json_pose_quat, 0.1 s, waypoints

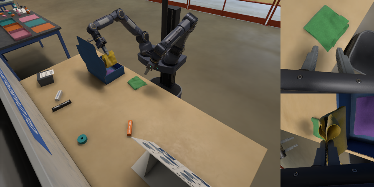R 580 -138 1021, 5 64 -76, -6 -76 -65, 3. L 499 200 940, 17 -43 -88, -92 -38 0, 36. Base. Camera 1251 833 1675, -51 -49 -70, -64 76 -6
{"right": {"position": [0.580, -0.138, 1.021], "rotation": [0.344, -0.938, 0.037, -0.013], "gripper": 0.003}, "left": {"position": [0.499, 0.200, 0.940], "rotation": [0.135, 0.807, -0.539, 0.198], "gripper": 0.036}, "base": [0.000, 0.000, 0.000]}

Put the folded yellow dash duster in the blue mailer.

{"right": {"position": [0.579, -0.138, 1.022], "rotation": [0.343, -0.938, 0.042, -0.016], "gripper": 0.005}, "left": {"position": [0.498, 0.200, 0.940], "rotation": [0.136, 0.807, -0.539, 0.199]}, "base": [0.002, -0.010, 0.000]}
